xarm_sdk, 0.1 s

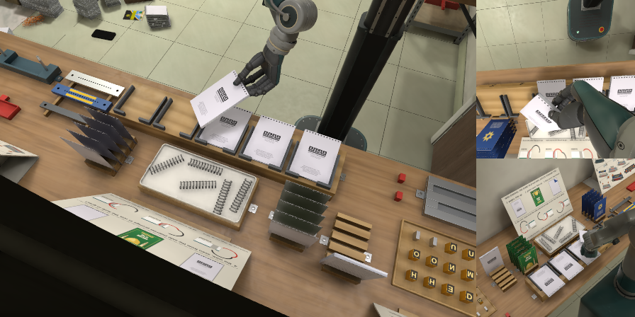R 408 -323 194, 63 -63 -46, -36 29 -89, 1, tips 17 40 124, 21 57 126, 3 55 124, -12 53 121, -27 52 109. Base. Camera 949 -110 817, -46 -18 -87, -38 93 1
arm.set_servo_cartesian([408.2, -323.2, 194.4, -117.2, -2.5, -133.8])
arm.set_gripper_position(8)
arm.move_thumb(16.8, 40.0, 123.7)
arm.move_index(21.0, 57.1, 125.8)
arm.move_middle(3.4, 54.8, 124.5)
arm.move_ring(-12.2, 52.6, 120.9)
arm.move_little(-26.9, 51.8, 108.6)
base.move(0.0, 0.0, 0.0)

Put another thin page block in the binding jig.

arm.set_servo_cartesian([396.1, -377.9, 175.1, -108.2, -3.0, -118.8])
arm.set_gripper_position(0)
arm.move_thumb(18.2, 79.3, 100.6)
arm.move_index(19.0, 29.6, 111.5)
arm.move_middle(4.6, 43.8, 118.8)
arm.move_ring(-11.9, 48.9, 119.1)
arm.move_little(-26.9, 51.6, 108.5)
base.move(0.1, 0.0, 0.0)
